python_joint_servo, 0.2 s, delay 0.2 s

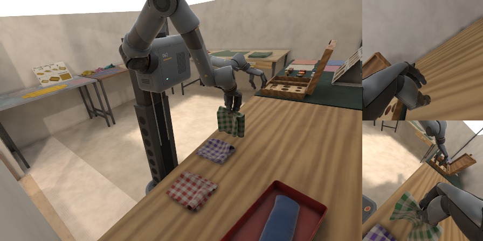R joints 130 33 -137 126 84 8 24, 408 52 974, 0 -5 -100, 2 100 -5, 2, tips 17 35 124, 24 54 125, 6 53 125, -13 49 121. L joints -48 58 21 132 32 -39 38, 410 473 963, 21 3 -98, -96 -19 -21, 28, tips 17 -25 124, 26 -69 125, 6 -69 125, -15 -69 121. Torso joints 706. Base. Camera 749 -716 1379, -58 66 -47, 78 61 -11
right.servo_j([2.263, 0.581, -2.394, 2.199, 1.460, 0.141, 0.413])
right.gripper.move(0.002)
right.move_thumb(0.017, 0.035, 0.124)
right.move_index(0.024, 0.054, 0.125)
right.move_middle(0.006, 0.053, 0.125)
right.move_ring(-0.013, 0.049, 0.121)
left.servo_j([-0.833, 1.020, 0.364, 2.304, 0.561, -0.684, 0.665])
left.gripper.move(0.028)
left.move_thumb(0.017, -0.025, 0.124)
left.move_index(0.026, -0.069, 0.125)
left.move_middle(0.006, -0.069, 0.125)
left.move_ring(-0.015, -0.069, 0.121)
torso.move(0.706)
base.move(0.000, 0.000, 0.000)

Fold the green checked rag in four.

right.servo_j([1.998, 0.693, -2.220, 2.165, 1.369, -0.124, 0.339])
right.gripper.move(0.000)
right.move_thumb(0.020, 0.063, 0.112)
right.move_index(0.023, 0.037, 0.118)
right.move_middle(0.006, 0.044, 0.121)
right.move_ring(-0.013, 0.048, 0.121)
left.servo_j([-0.839, 1.021, 0.372, 2.303, 0.571, -0.679, 0.660])
left.move_index(0.025, -0.069, 0.125)
left.move_ring(-0.015, -0.070, 0.121)
torso.move(0.705)
